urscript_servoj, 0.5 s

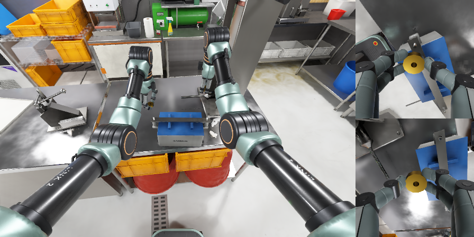R joints 64 -12 53 -7 -108 -160, 702 -128 320, 17 0 -98, -96 22 -17, 22, tips 0 -20 145, 12 18 146, -12 21 146. L joints 57 -12 55 -7 -113 160, 655 133 258, 0 0 -100, 89 -46 0, 22, tips 0 20 145, 12 -18 146, -12 -20 146. Torso joints 844. Base. Head 0 49. Camera 135 1 753, 65 0 -76, 0 -100 0
servoj([1.1177, -0.2063, 0.9307, -0.1280, -1.8772, -2.7880]) # right
rq_move(211) # right
set_thumb([0.000, -0.020, 0.145]) # right
set_index([0.012, 0.018, 0.146]) # right
set_middle([-0.012, 0.021, 0.146]) # right
servoj([0.9994, -0.2039, 0.9668, -0.1249, -1.9696, 2.7862]) # left
rq_move(210) # left
set_thumb([0.000, 0.020, 0.145]) # left
set_index([0.012, -0.018, 0.146]) # left
set_middle([-0.012, -0.020, 0.146]) # left
set_torso([0.844])
set_base([0.000, 0.000, 0.0000])
set_head([-0.0009, 0.8561])

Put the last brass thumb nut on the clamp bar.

servoj([0.9485, -0.1743, 0.9842, -0.1128, -1.9301, -2.7954]) # right
rq_move(241) # right
set_thumb([0.000, -0.009, 0.142]) # right
set_index([0.012, 0.010, 0.143]) # right
set_middle([-0.012, 0.011, 0.144]) # right
servoj([0.9381, -0.2375, 0.9803, -0.1538, -1.9259, 2.7929]) # left
rq_move(240) # left
set_thumb([0.000, 0.009, 0.141]) # left
set_index([0.012, -0.011, 0.145]) # left
set_middle([-0.012, -0.011, 0.143]) # left
